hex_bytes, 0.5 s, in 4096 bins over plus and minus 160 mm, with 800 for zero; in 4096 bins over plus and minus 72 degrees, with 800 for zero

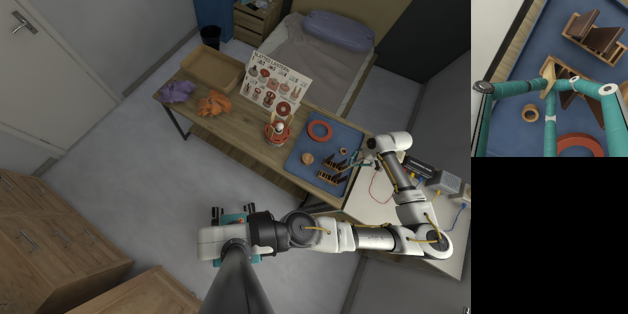R 643 930 315, 0 100 1, -87 -1 49, 1, tips 0 -9 198, 4 4 197, -4 4 197. Base. Camera 1837, -1 93 36, 100 1 0

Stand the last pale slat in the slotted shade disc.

7F68195028207C7815CD78008197FE7F37E58008007E57F3800800800
